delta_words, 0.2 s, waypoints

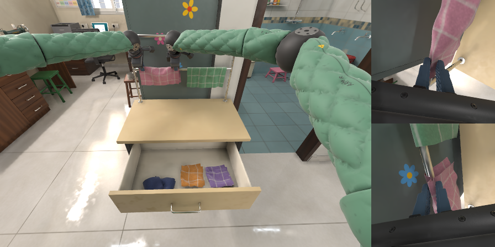R -58 317 911, -2 80 60, 3 61 -80, 12. L -257 317 905, -1 80 61, 2 61 -80, 12. Base. Head 0 39. Camera 1362, 0 64 77, 100 0 0

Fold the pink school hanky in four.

R up 1 near 1 tipaway 0 close 3 L near 1 tipaway 0 close 2 B500500500
